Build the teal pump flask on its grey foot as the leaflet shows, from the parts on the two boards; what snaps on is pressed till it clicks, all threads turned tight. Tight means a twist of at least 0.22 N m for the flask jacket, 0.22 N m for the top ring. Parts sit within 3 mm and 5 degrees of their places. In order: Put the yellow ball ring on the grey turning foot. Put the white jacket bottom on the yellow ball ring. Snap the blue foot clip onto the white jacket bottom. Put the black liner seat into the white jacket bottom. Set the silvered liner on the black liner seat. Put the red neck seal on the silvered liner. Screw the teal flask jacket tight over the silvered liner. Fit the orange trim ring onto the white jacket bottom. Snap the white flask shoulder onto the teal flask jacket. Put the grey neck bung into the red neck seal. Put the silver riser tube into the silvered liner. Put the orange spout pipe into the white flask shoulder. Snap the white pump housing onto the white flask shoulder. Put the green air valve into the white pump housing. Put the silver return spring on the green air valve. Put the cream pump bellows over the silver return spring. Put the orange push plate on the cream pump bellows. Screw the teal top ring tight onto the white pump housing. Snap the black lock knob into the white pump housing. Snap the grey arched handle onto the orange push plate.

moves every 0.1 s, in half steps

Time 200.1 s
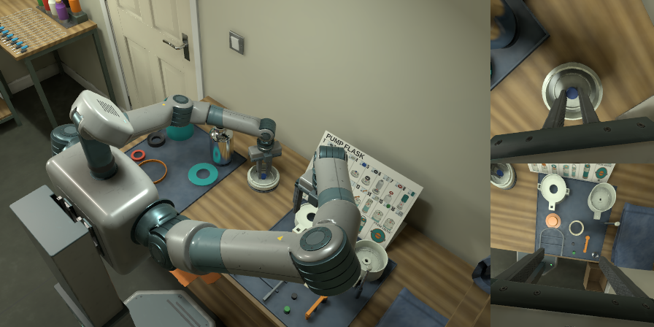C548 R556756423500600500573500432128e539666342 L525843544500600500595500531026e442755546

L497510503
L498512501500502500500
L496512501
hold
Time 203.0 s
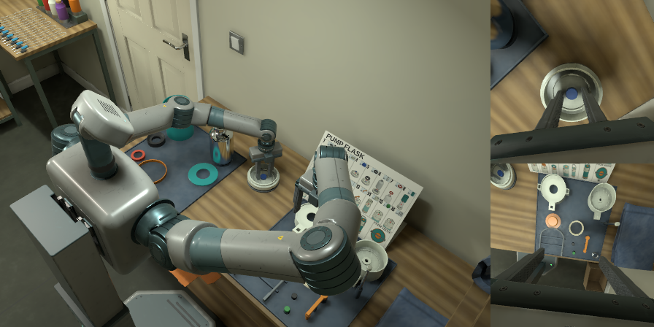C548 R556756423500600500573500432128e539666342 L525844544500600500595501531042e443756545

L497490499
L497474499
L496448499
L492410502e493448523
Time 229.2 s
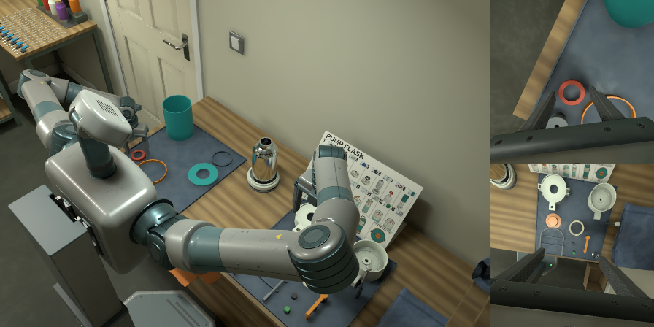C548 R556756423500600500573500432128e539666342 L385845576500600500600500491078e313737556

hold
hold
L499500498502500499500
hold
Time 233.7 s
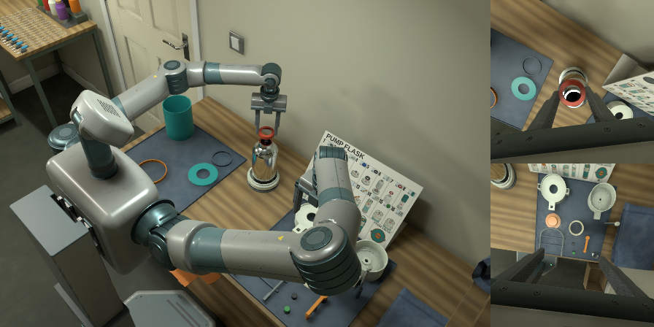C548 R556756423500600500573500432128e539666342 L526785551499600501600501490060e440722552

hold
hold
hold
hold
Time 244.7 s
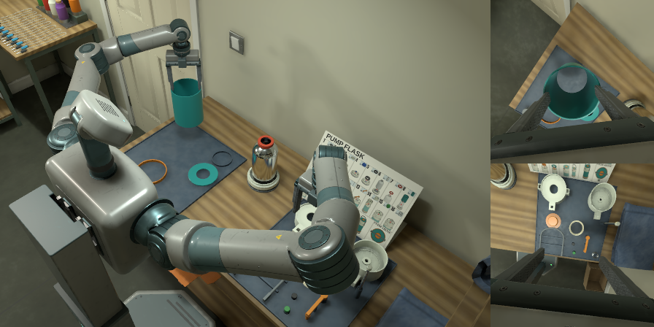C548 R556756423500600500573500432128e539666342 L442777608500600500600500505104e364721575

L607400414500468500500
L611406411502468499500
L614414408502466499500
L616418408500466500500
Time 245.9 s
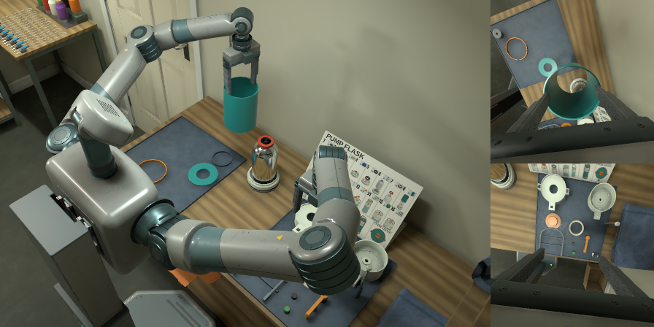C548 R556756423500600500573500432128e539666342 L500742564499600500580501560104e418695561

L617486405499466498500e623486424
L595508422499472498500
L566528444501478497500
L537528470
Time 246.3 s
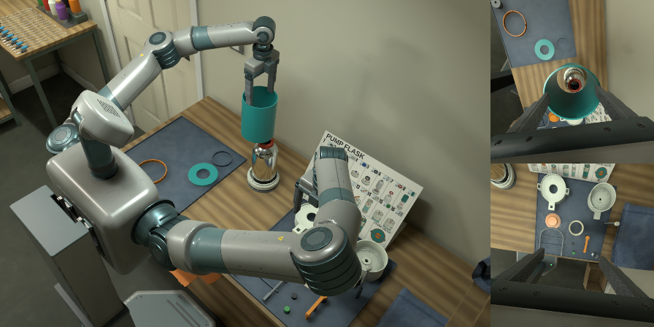C548 R556756422500600500573500432128e539666342 L518743550499600500567501574104e434694551

hold
hold
hold
hold
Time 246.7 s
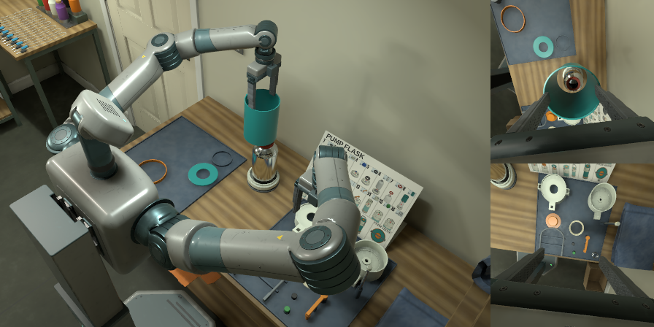C548 R556756423500600500573500432128e539666342 L520745549500600500566500575104e436695550

hold
hold
hold
hold
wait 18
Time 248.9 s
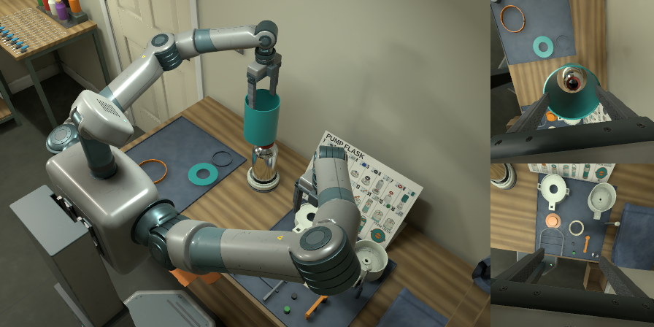C548 R556756423500600500573500432128e539666342 L520745549500600500566500575104e436695550

L507514489
L519532480
L525558473
L525576473
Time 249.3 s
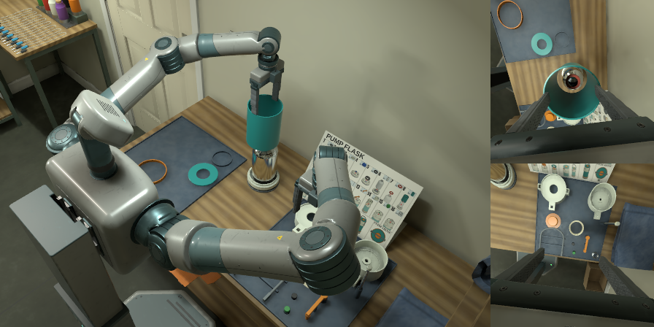C548 R556756423500600500573500432128e539666342 L523751546500600500566500575104e439698549

L515598481497500499500e518554503
L505610490
L499620496
L496622499
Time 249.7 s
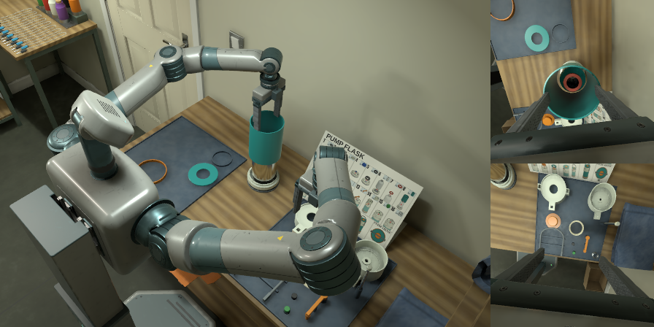C548 R556756423500600500573500432128e539666342 L525769544500600500566500575104e440707551

L496624499
L497622497e504566505
L497608497e507562502
Re504498507 L496590499e506550498
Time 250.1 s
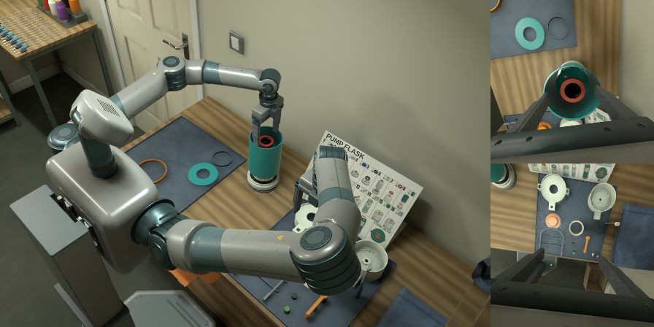C548 R556756423500600500573500432128e539666342 L525789544500600500566500575104e440718553

L496566499
L496546499
L496530499
L496522499
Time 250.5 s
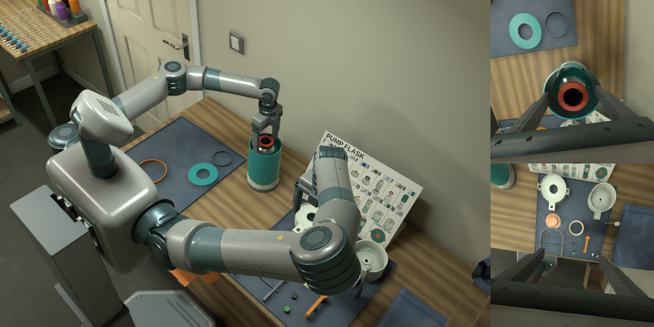C548 R556756423500600500573500432128e539666342 L525797544500600499566500575104e440723553

L496522499
L496522499
L496516499
hold
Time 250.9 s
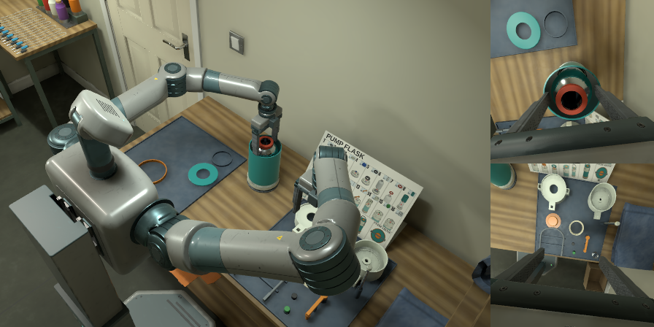C548 R556756423500600500573500432128e539666342 L525799544501600500566499575104e440725553

L497512499
hold
hold
hold
L497512499500524500500
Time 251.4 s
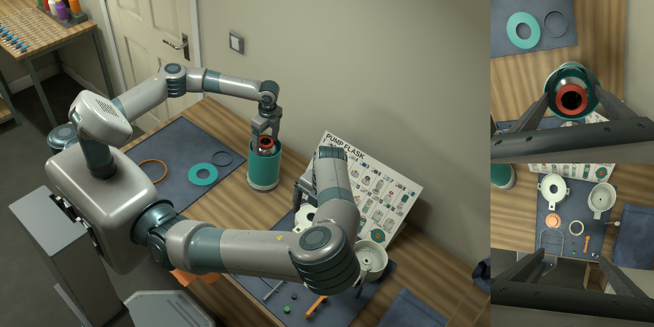C548 R556756423500600500573500432128e539666342 L525799544500600500566500575104e440725553

L497512499500552500500
L497512499500588500500
L496512499500616500500e506506498
L496514499500634500500
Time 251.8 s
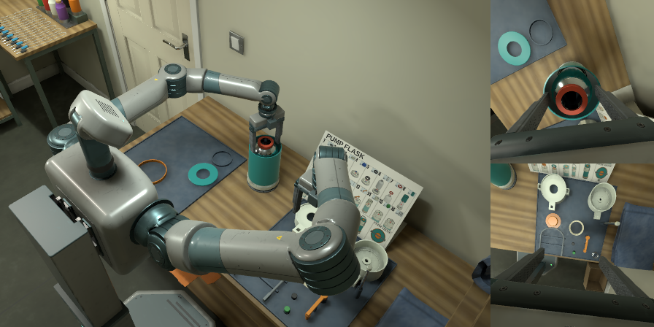C548 R556756423500600500573500432128e539666342 L525799544500600500590500543104e440726553

L496514499500642500500
L497514499500644500500
L497514499500644500500e505506496
L497514497500644500500
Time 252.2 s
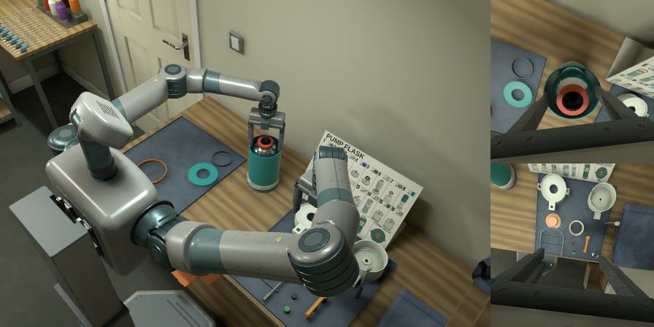C548 R556756423500600500573500432128e539667342 L525799544500600500594500466104e440726553

L495512497500646500500
L495512497500646500500
L496512499500646500500e503510497
L496512499500644500500e505506496
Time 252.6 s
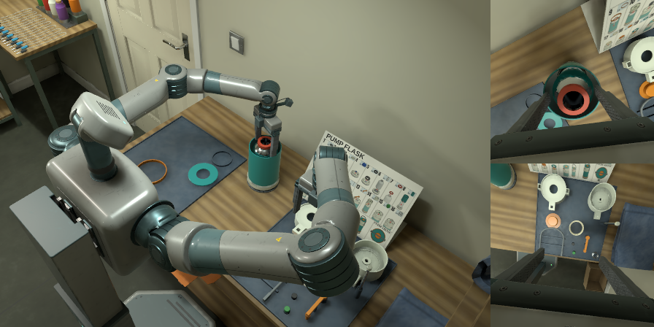C548 R556756423500600500573500432128e539667342 L525799544500600500550500413104e440726553

Re506500505 L495512497500644500500e503508497
L495512497500644500500e505508496
Re504496505 L496512499499646498500e501510497
L496512499499646498500e504510499
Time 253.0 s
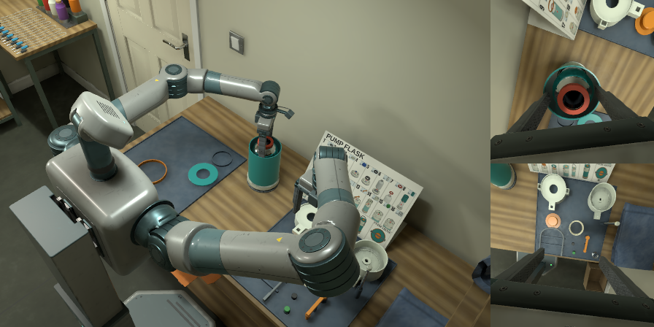C548 R556756423500600500573500432128e539667342 L525799544500600500463500407104e440726552

Re504498505 L496512499499646498500e502512499
L496512499499646498500e504512499
Re504496505 L496512499499646498500e502512499
L496512499499644498500e500510500
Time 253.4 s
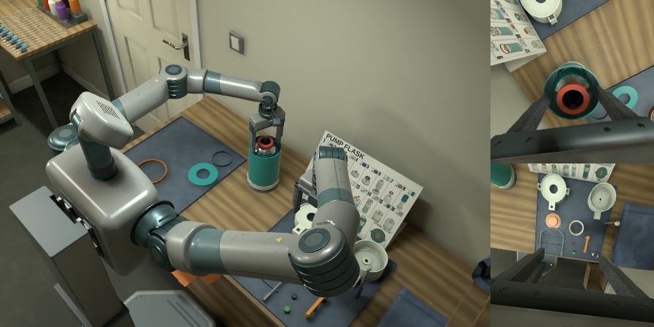C548 R556756422500600500573500432128e539667342 L525800544500600500411500454104e440726552

L496512499499644498500e500510500
L496512499499644498500e500510500
L496512499499646498500e500512500
Re501502504 L496512499498646501500e501512497
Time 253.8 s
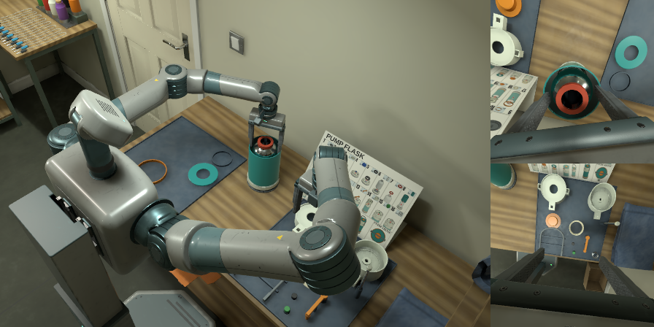C548 R556756423500600500573500432128e539665342 L525800544500600500409500542104e440726553

L497512499498646501500e505510496
Re501506502 L496512499498644501500e503512497
L496512499498638501500e501512497
L496512499498600501500e503510497
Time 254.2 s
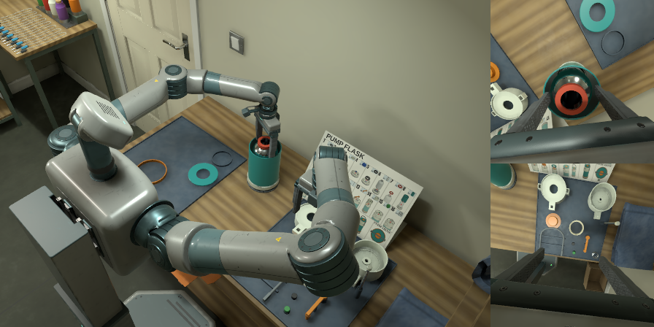C548 R556756423500600500573500432128e539666342 L525800544500600501466500594104e440727553

L496512499498558501500
hold
hold
hold
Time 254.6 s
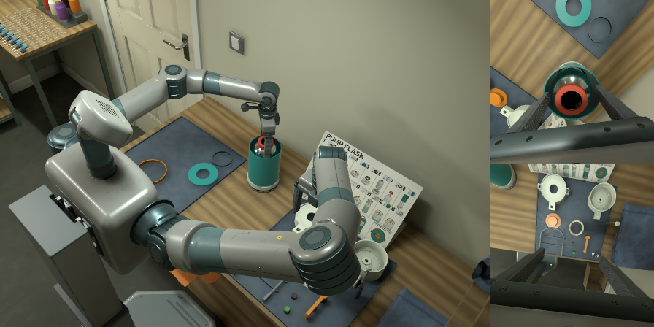C548 R556756423500600500573500432128e539666342 L525800544500600500491500600104e440727553

hold
hold
L497504497
L497498497500500500490
L497496497
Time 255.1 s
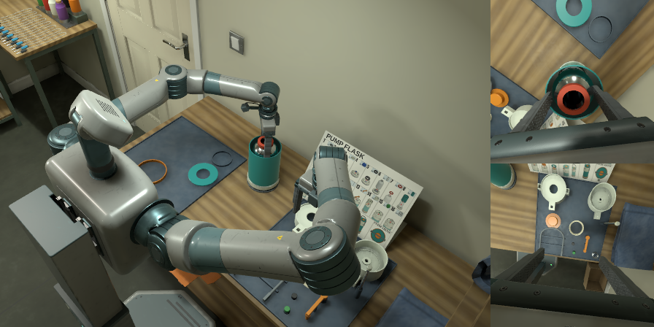C548 R556756423500600500573500432128e539666342 L525800543500600500491500600095e440727553

L496494501500496500500
L496494501500476500500
L496494501500450500500
L496496499500416500500
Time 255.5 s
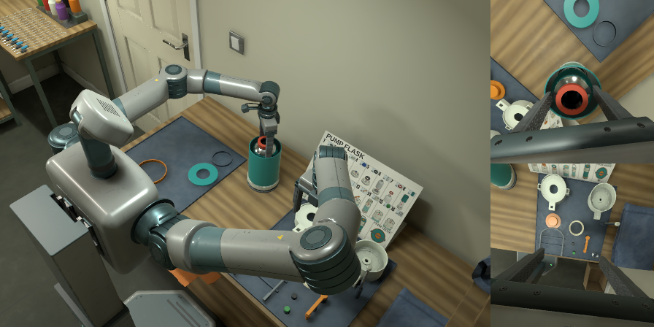C548 R556756423500600500573500432128e539666342 L525800544500600500480500598094e440727553

Re502500506 L497498499500388500500e505500496
L497498499500372500500
L497498499500364500500
L497498499499362498500e504496499
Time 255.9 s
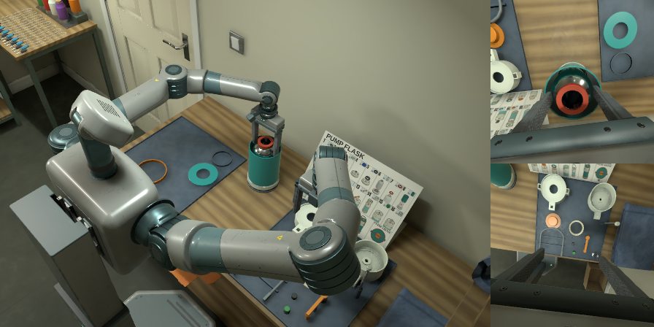C548 R556756423500600500573500432128e539666342 L525799544500600500424500565094e440727553

L496498499499360498500
L496498501500360500500
L496498501500360500500
L496500499500360500500
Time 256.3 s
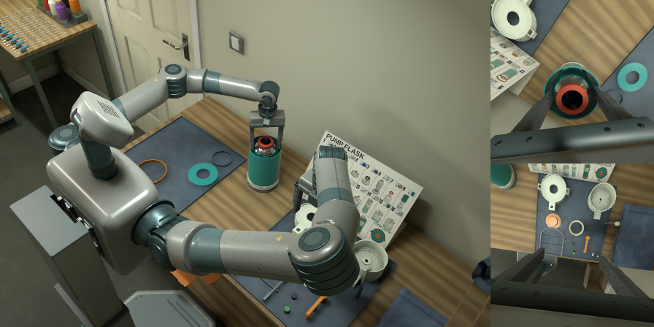C548 R556756423500600500573500432128e539666342 L525799544500600500401500483094e440726553

L496500499500360500500e507498496
L496498499500360500500
L498498501500360500500
L497498499500358500500
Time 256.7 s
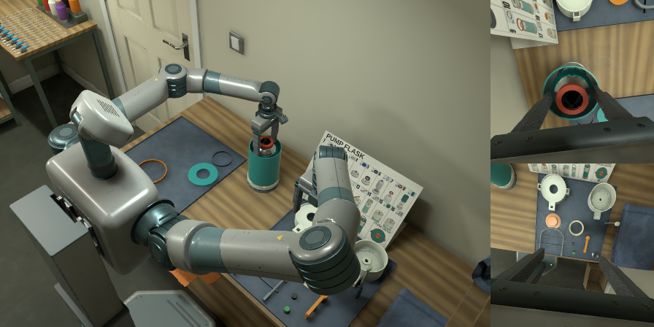C548 R556756423500600500573500432128e539666342 L525800544500600500442500419094e440726553

L497498499500358500500e507500496
L497498499500360500500
L496498499500360500500
L496498499499360498500e504498499
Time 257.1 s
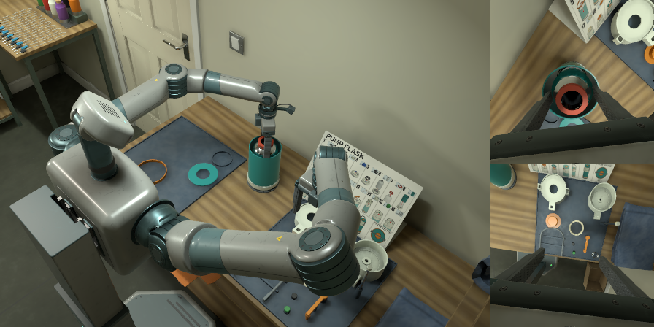C548 R556756423500600500573500432128e539666342 L525799544500600500517500401094e440726553

L496498499499360498500
L498498501499360498500
L496498499500360500500
L496498499498360501500e507498496
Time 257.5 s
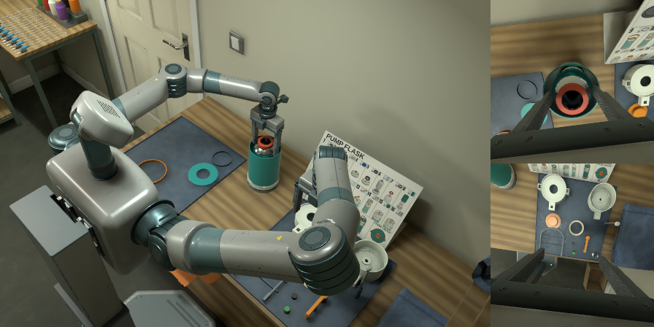C548 R556756423500600500573500432128e539666342 L525799544500600500582500442094e440726553

L497498499500360500500
L498498501499360498500
L497498499499366498500
L496498499499402498500
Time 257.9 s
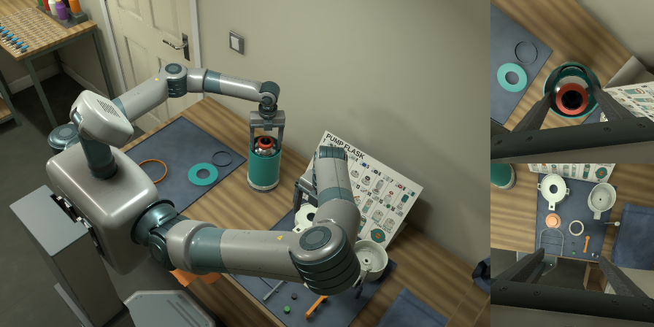C548 R556756423500600500573500432128e539666342 L525799544500600500599500514094e440725553

L496498499500444500519
L496498499500478500500
L496498499
hold
L496500501
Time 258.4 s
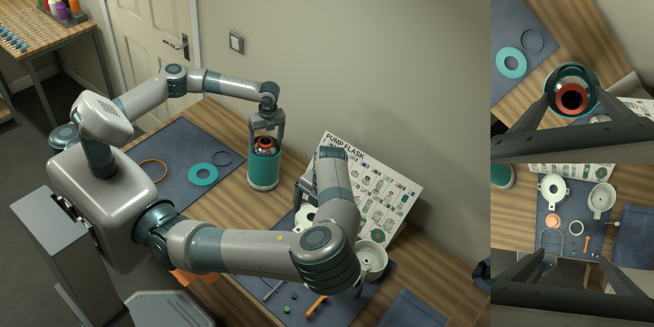C548 R556756423500600500573500432128e539666342 L525799544500600500595500530104e440726553

L496508501
L496518501
L496520499
hold
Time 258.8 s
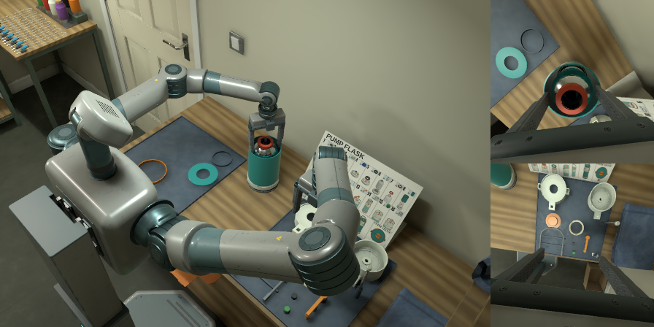C548 R556756422500600500573500432128e539666342 L525800544500600500595500530104e440726553

hold
L496520501500522500500e503506497
L496520501500548500500
L496520501500582500500
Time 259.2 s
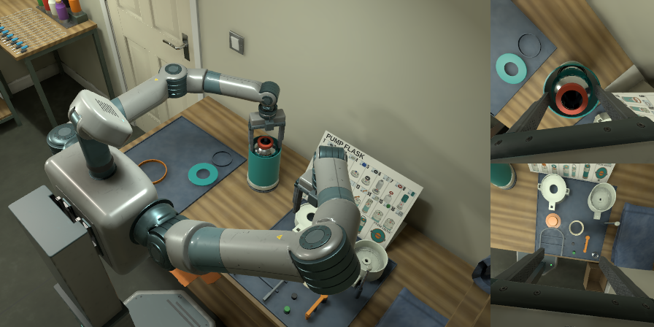C548 R556756423500600500573500432128e539665343 L525800544500600500598500521104e440726552

L496520501500608500500
L496520501500624500500e502510499
Re501506502 L498520501500632500500
L498520501500634500500
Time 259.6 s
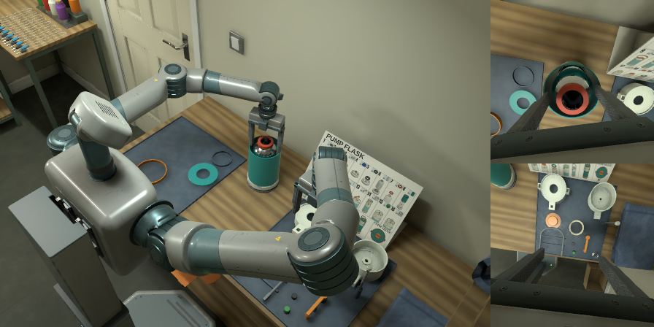C548 R556756422500600500573500432128e539666342 L525800544500600500587500451104e440726552

L498520501500636500500
L498520501500636500500
L500520500500636500500
L499520498500636500500
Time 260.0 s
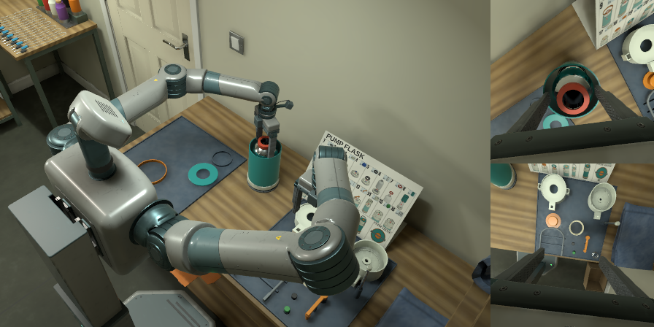C548 R556756423500600500573500432128e539666342 L524800544500600500539500408104e440726553

L499520498500636500500e501514497
L499520498500636500500e503512497
L499520498500634500500e503510497
L501520496500634500500e505512496
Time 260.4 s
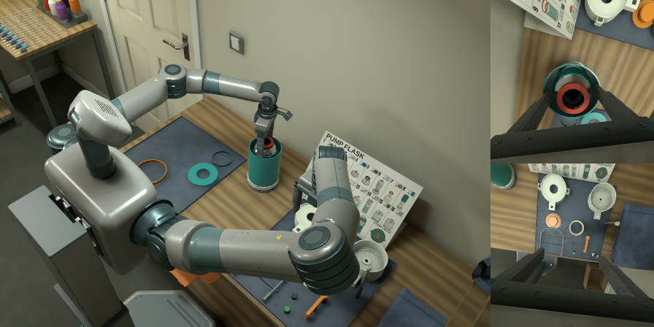C548 R556756423500600500573500432128e539666342 L524800544500600500457500410104e440726553

L501522496500634500500e505512496
L501522496500636500500e503514495
Re503496503 L499522496500636500500e501514497
L498522494500636500500e499516498
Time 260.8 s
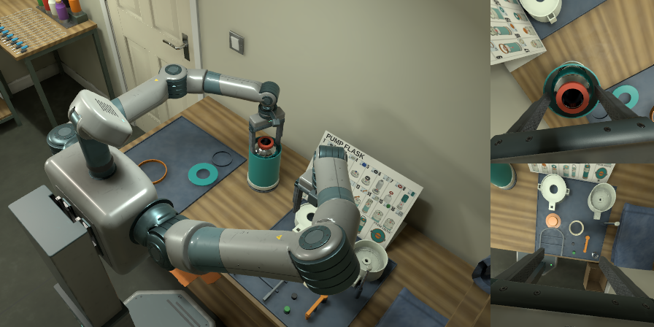C548 R556756423500600500573500432128e539665342 L525800545500600501407500463104e440726552

Re501504504 L498522494500632500500e502514499
L498520494500608500500
L496520495500580500500
L496520495500558500500
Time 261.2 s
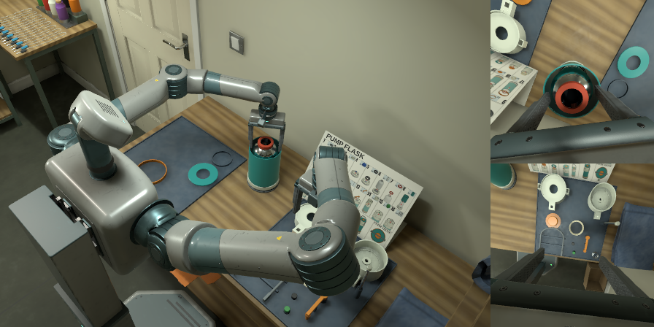C548 R556756423500600500573500432128e539666342 L525800544500600501401500516104e440726552

L496520495498550501500
L494520495498546501500
L494520495500544500500
L494520494500536500500
